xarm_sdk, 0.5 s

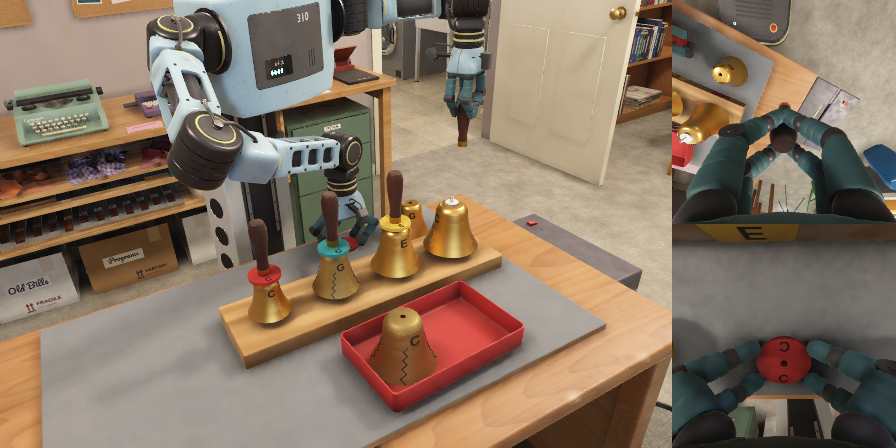R 302 -63 10, 0 0 -100, -34 -94 0, 41, tips 18 -29 113, 19 28 112, -19 28 112, -19 -28 112. L 408 216 249, 0 0 -100, -9 100 0, 0, tips 19 4 130, 19 -5 131, -19 -4 130, -19 5 130. Base. Camera 946 -747 599, -61 62 -49, 74 67 -6
right.set_servo_cartesian([301.7, -63.4, 10.2, 179.9, -0.1, -20.1])
right.set_gripper_position(309)
right.move_thumb(18.4, -28.5, 112.7)
right.move_index(18.6, 28.2, 112.5)
right.move_middle(-18.6, 28.0, 112.4)
right.move_ring(-18.6, -28.0, 112.4)
left.set_servo_cartesian([407.9, 216.3, 248.7, -179.9, -0.1, -174.9])
left.set_gripper_position(0)
left.move_thumb(19.0, 3.7, 129.7)
left.move_index(18.6, -5.3, 130.6)
left.move_middle(-18.6, -4.5, 129.7)
left.move_ring(-18.6, 4.8, 129.9)
base.move(0.0, 0.0, 0.0)

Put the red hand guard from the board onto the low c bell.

right.set_servo_cartesian([301.6, -63.4, 10.3, 179.9, -0.1, -20.1])
right.set_gripper_position(111)
right.move_thumb(18.4, -19.5, 107.1)
right.move_index(18.6, 17.8, 106.7)
right.move_middle(-18.6, 18.4, 106.6)
right.move_ring(-18.6, -18.2, 106.6)
left.set_servo_cartesian([407.8, 216.2, 248.9, -179.9, -0.1, -174.9])
left.move_thumb(18.0, -26.0, 106.5)
left.move_index(18.6, 36.7, 90.3)
left.move_middle(-18.6, 36.2, 91.8)
left.move_ring(-18.6, -36.1, 91.9)
base.move(-0.1, 0.0, 0.0)
